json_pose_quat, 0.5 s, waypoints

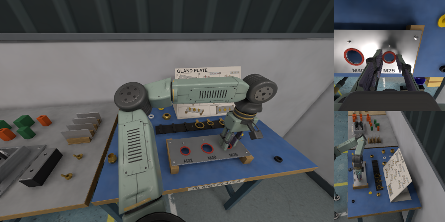R 507 -307 943, 0 0 -100, 1 -100 0, 34. Base. Camera 243 -11 1323, 81 -11 -58, -13 -99 0
{"arm": {"position": [0.507, -0.307, 0.943], "rotation": [0.000, -1.000, -0.003, 0.000], "gripper": 0.034}, "base": [0.000, 0.000, 0.000]}

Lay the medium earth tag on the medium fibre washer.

{"arm": {"gripper": 0.057}}
